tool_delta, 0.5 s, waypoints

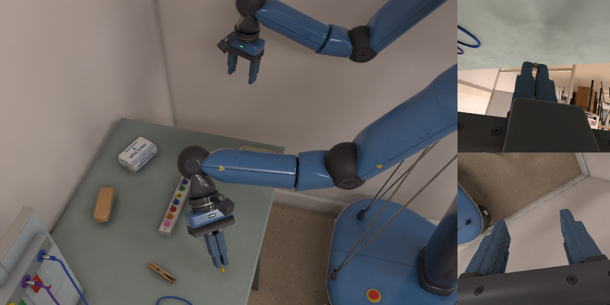R 22 835 1037, -9 100 -2, -82 -6 57, 60. L -37 907 484, 23 73 -64, 89 11 44, 6. Camera 955, -2 75 66, 100 2 0

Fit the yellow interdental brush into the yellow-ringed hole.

R500500500 L557502429492552462501
